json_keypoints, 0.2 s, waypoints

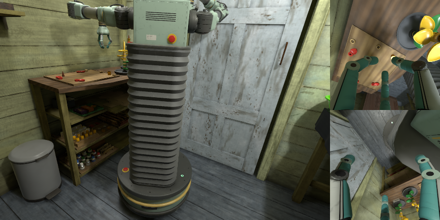R 239 -138 1171, 0 0 -100, 0 100 0, 142, tips 0 -82 147, 71 41 147, -71 41 147. L 450 511 1025, 0 0 -100, 58 -82 0, 36, tips 0 26 146, 23 -13 146, -22 -13 146. Base. Camera -997 -95 1117, 92 5 -39, 8 -100 6
{"right": {"points": [239.1, -137.6, 1291.0, 238.8, -218.7, 1171.0, 238.8, -56.6, 1171.0], "thumb": [0.0, -81.8, 146.7], "index": [70.8, 40.8, 146.7], "middle": [-70.7, 40.8, 146.7]}, "left": {"points": [450.4, 511.1, 1144.6, 466.2, 487.9, 1024.7, 434.0, 533.5, 1024.6], "thumb": [0.0, 25.8, 146.1], "index": [22.5, -13.1, 146.4], "middle": [-22.3, -12.9, 146.1]}, "base": [0.0, 0.0, 0.000]}

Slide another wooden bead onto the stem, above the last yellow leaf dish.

{"right": {"points": [239.4, -138.2, 1290.9, 239.1, -219.1, 1170.8, 239.1, -57.0, 1171.0], "index": [70.7, 40.8, 146.8]}, "left": {"points": [436.6, 537.6, 1029.2, 445.2, 511.2, 909.2, 428.3, 564.7, 909.3], "thumb": [0.0, 25.9, 146.1], "index": [21.7, -13.0, 146.4], "middle": [-22.2, -12.9, 146.1]}, "base": [0.1, 0.0, 0.000]}
